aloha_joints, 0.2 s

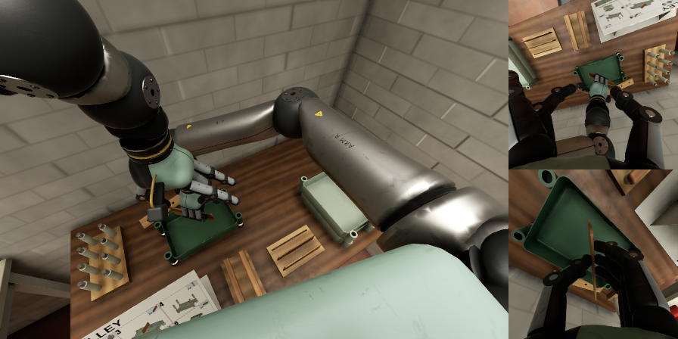R joints 86 -2 -108 78 -70 4 19, 475 78 192, -8 5 -100, -87 48 10, 0, tips 0 -9 145, 23 8 146, 0 8 146, -23 7 147. L joints 133 24 -99 131 -70 35 103, 350 61 485, 0 0 -100, 12 99 0, 52, tips 0 36 145, 23 -103 129, 0 -34 146, -23 -101 131. Torso joints 810. Base. Camera 128 -20 830, 59 -17 -79, -28 -96 0
[2.315, 0.426, -1.727, 2.286, -1.219, 0.604, 1.792, 0.41, 0.000, 0.036, 0.145, 0.023, -0.103, 0.129, 0.000, -0.034, 0.146, -0.023, -0.101, 0.131, 1.496, -0.031, -1.877, 1.359, -1.222, 0.076, 0.335, 0.00, 0.000, -0.009, 0.145, 0.023, 0.008, 0.146, 0.000, 0.008, 0.146, -0.023, 0.007, 0.147, 0.810, 0.000, 0.000, 0.000]

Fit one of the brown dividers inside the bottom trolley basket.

[2.315, 0.426, -1.727, 2.287, -1.219, 0.604, 1.792, 0.41, 0.000, 0.036, 0.145, 0.023, -0.103, 0.129, 0.000, -0.034, 0.146, -0.023, -0.103, 0.129, 1.517, -0.056, -1.910, 1.330, -1.211, 0.108, 0.178, 0.00, 0.000, 0.002, 0.139, 0.023, 0.001, 0.144, 0.000, 0.002, 0.144, -0.023, 0.001, 0.143, 0.810, 0.000, 0.000, -0.001]
